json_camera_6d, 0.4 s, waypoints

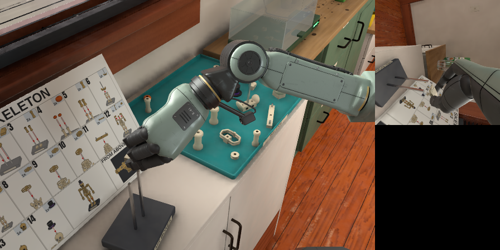R -95 57 711, -70 37 61, -36 57 -74, 4, tips 20 40 148, 21 73 151, 8 53 80, -14 50 71. Camera 694, 0 -78 -63
{"arm": {"position": [-0.095, 0.057, 0.711], "rotation": [0.620, 0.738, 0.267, -0.356, 0.568, -0.742], "gripper": 0.004, "thumb": [0.020, 0.040, 0.148], "index": [0.021, 0.073, 0.151], "middle": [0.008, 0.053, 0.080], "ring": [-0.014, 0.050, 0.071]}}

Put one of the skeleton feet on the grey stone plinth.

{"arm": {"position": [-0.083, 0.072, 0.718], "rotation": [0.623, 0.736, 0.266, -0.356, 0.569, -0.742], "gripper": 0.000, "thumb": [0.021, 0.045, 0.147], "index": [0.022, 0.068, 0.149], "middle": [0.008, 0.053, 0.080], "ring": [-0.014, 0.050, 0.071]}}
